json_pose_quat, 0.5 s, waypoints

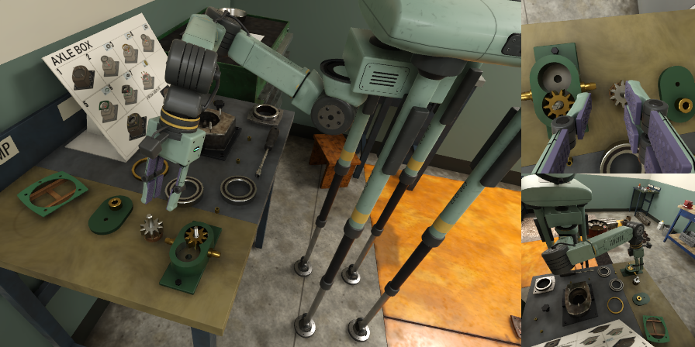R 582 343 141, 21 27 -94, 94 -31 12, 34. Base. Camera 404 727 573, 0 -74 -67, -99 -8 10
{"arm": {"position": [0.582, 0.343, 0.141], "rotation": [0.047, -0.791, -0.586, -0.167], "gripper": 0.034}, "base": [0.000, 0.000, 0.000]}

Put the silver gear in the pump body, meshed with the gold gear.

{"arm": {"position": [0.619, 0.335, 0.117], "rotation": [0.095, -0.876, -0.432, -0.193]}}
